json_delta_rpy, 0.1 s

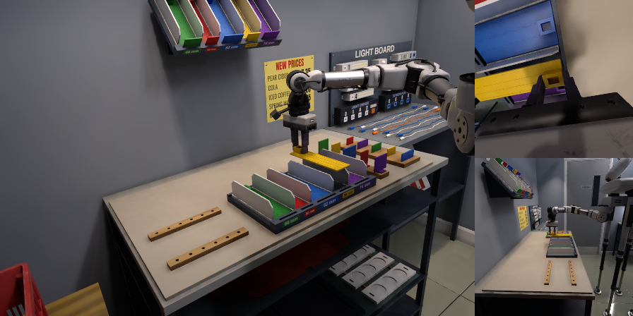R 735 57 121, 0 -1 -100, 100 0 0, 34. Base. Camera -8 740 484, 81 -47 -36, -53 -84 -9

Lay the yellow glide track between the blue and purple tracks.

{"arm": {"position": {"x": 1.8, "y": 1.3, "z": -8.7}, "rotation": {"roll": 0.8, "pitch": 0.6, "yaw": 0.3}, "grip": 0.00}}
